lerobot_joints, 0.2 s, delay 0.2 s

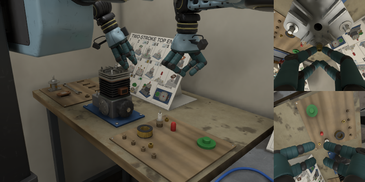R joints 81 68 -90 127 -98 85 89, 382 -234 195, 0 1 -100, -87 50 0, 14, tips 19 -15 109, 19 15 109, -19 15 109, -19 -15 109. L joints 91 38 -105 124 -114 53 125, 402 -5 201, 24 -41 -88, 86 51 0, 8, tips 18 12 131, 19 -12 131, -19 -5 131, -19 7 130. Torso joints 843. Base. Camera -278 -561 412, 74 57 -34, 61 -79 0
{"right_j1.pos": 80.8, "right_j2.pos": 68.0, "right_j3.pos": -89.9, "right_j4.pos": 126.5, "right_j5.pos": -97.9, "right_j6.pos": 84.8, "right_j7.pos": 89.0, "right_grip.pos": 13, "right_thumb_x.pos": 18.6, "right_thumb_y.pos": -15.2, "right_thumb_z.pos": 109.0, "right_index_x.pos": 18.6, "right_index_y.pos": 15.2, "right_index_z.pos": 109.1, "right_middle_x.pos": -18.6, "right_middle_y.pos": 15.2, "right_middle_z.pos": 108.8, "right_ring_x.pos": -18.6, "right_ring_y.pos": -14.5, "right_ring_z.pos": 108.9, "left_j1.pos": 91.0, "left_j2.pos": 37.7, "left_j3.pos": -104.8, "left_j4.pos": 124.3, "left_j5.pos": -113.6, "left_j6.pos": 53.1, "left_j7.pos": 124.6, "left_grip.pos": 7, "left_thumb_x.pos": 18.4, "left_thumb_y.pos": 12.3, "left_thumb_z.pos": 131.2, "left_index_x.pos": 18.6, "left_index_y.pos": -12.1, "left_index_z.pos": 130.9, "left_middle_x.pos": -18.6, "left_middle_y.pos": -4.5, "left_middle_z.pos": 130.6, "left_ring_x.pos": -18.6, "left_ring_y.pos": 7.3, "left_ring_z.pos": 130.3, "t1.pos": 843.2, "forward.pos": 0.0, "left.pos": 0.0, "turn_left.pos": 0.0}

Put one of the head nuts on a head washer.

{"right_j1.pos": 80.8, "right_j2.pos": 67.9, "right_j3.pos": -89.9, "right_j4.pos": 126.5, "right_j5.pos": -97.9, "right_j6.pos": 84.8, "right_j7.pos": 89.0, "right_grip.pos": 13, "right_thumb_x.pos": 18.6, "right_thumb_y.pos": -15.3, "right_thumb_z.pos": 108.9, "right_index_x.pos": 18.6, "right_index_y.pos": 15.1, "right_index_z.pos": 109.2, "right_middle_x.pos": -18.6, "right_middle_y.pos": 15.2, "right_middle_z.pos": 108.7, "right_ring_x.pos": -18.6, "right_ring_y.pos": -14.7, "right_ring_z.pos": 109.0, "left_j1.pos": 90.4, "left_j2.pos": 38.7, "left_j3.pos": -103.5, "left_j4.pos": 116.9, "left_j5.pos": -91.0, "left_j6.pos": 49.5, "left_j7.pos": 80.2, "left_grip.pos": 0, "left_thumb_x.pos": 18.4, "left_thumb_y.pos": 2.8, "left_thumb_z.pos": 127.6, "left_index_x.pos": 21.6, "left_index_y.pos": 1.9, "left_index_z.pos": 124.8, "left_middle_x.pos": -18.6, "left_middle_y.pos": 7.5, "left_middle_z.pos": 124.5, "left_ring_x.pos": -18.6, "left_ring_y.pos": -4.7, "left_ring_z.pos": 124.5, "t1.pos": 843.1, "forward.pos": 0.0, "left.pos": 0.0, "turn_left.pos": 0.0}
